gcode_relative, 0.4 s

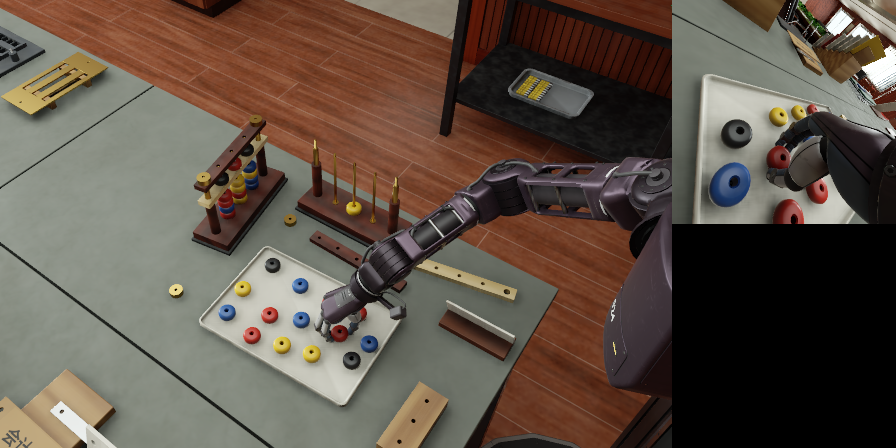R 532 -85 19, 0 0 -100, 88 47 0, 27, tips 13 20 104, 20 59 105, 5 59 105, -8 34 52, -18 33 47. Base. Camera 366 533 1061, 18 -64 -75, -97 -26 -1

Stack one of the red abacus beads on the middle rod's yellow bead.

G91 G1 X4.7 Y-21.6 Z44.4 A0.1 B0.0 C-1.0 S11.6
M100 (thumb) -1.0 -4.9 1.1
M100 (index) 1.0 3.6 0.3
M100 (middle) 0.2 3.7 0.2
M100 (ring) 0.1 -0.2 -2.7
M100 (little) 0.0 1.1 -2.1
